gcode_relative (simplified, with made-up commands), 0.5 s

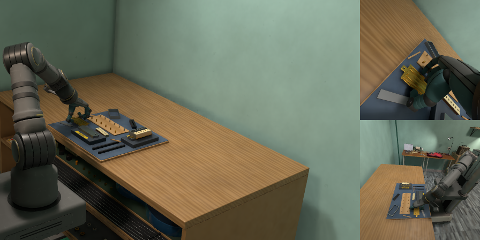R 429 344 19, 1 3 -100, 100 -1 1, 28, tips 13 11 90, 13 67 91, 5 37 63. Base. Camera -618 -1243 843, 65 66 -38, 73 -67 10

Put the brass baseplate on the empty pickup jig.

G91 G1 X0.5 Y-0.3 Z-1.8 A0.0 B0.0 C0.0 S21.4
M100 (thumb) 0.1 5.0 0.1
M100 (index) 0.1 -2.6 -0.1
